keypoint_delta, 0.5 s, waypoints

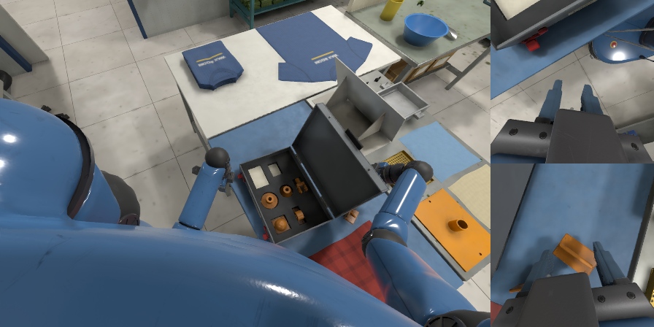R 467 799 354, -40 87 31, 62 0 79, 65. L -88 799 318, 0 100 0, -22 0 -97, 33. Base. Camera 888, 0 89 46, 100 0 0

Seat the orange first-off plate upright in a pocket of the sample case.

R501562500 L500500500500500500500500500 B500500500
